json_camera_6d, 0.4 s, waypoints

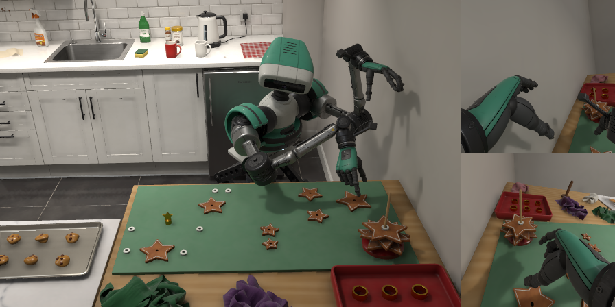R 447 111 1737, 42 87 27, -41 45 -79, 57, tips 15 -2 124, 15 96 125, 6 43 74, -10 40 66, -21 39 59. L 537 -214 1797, 11 98 -18, -62 21 75, 96, tips 15 12 123, 21 -106 124, 4 -106 125, -12 -107 122, -28 -104 102. Base. Camera 1093, -3 -87 -49
{"right": {"position": [0.447, 0.111, 1.737], "rotation": [0.806, -0.226, -0.547, -0.414, 0.446, -0.793], "gripper": 0.057, "thumb": [0.015, -0.002, 0.124], "index": [0.015, 0.096, 0.125], "middle": [0.006, 0.043, 0.074], "ring": [-0.010, 0.040, 0.066], "little": [-0.021, 0.039, 0.059]}, "left": {"position": [0.537, -0.214, 1.797], "rotation": [-0.774, -0.028, -0.633, -0.624, 0.210, 0.753], "gripper": 0.096, "thumb": [0.015, 0.012, 0.123], "index": [0.021, -0.106, 0.124], "middle": [0.004, -0.106, 0.125], "ring": [-0.012, -0.107, 0.122], "little": [-0.028, -0.104, 0.102]}, "base": [0.000, 0.000, 0.000]}

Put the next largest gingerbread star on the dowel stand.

{"right": {"position": [0.452, 0.131, 1.868], "rotation": [0.700, -0.121, -0.704, -0.614, 0.401, -0.680], "gripper": 0.057, "thumb": [0.016, -0.002, 0.124], "index": [0.015, 0.096, 0.125], "middle": [0.006, 0.043, 0.074], "ring": [-0.010, 0.041, 0.066], "little": [-0.022, 0.040, 0.059]}, "left": {"position": [0.537, -0.215, 1.797], "rotation": [-0.774, -0.028, -0.633, -0.623, 0.211, 0.753], "gripper": 0.096, "thumb": [0.015, 0.012, 0.123], "index": [0.021, -0.106, 0.124], "middle": [0.004, -0.106, 0.125], "ring": [-0.013, -0.107, 0.122], "little": [-0.028, -0.104, 0.102]}, "base": [0.000, 0.000, 0.000]}
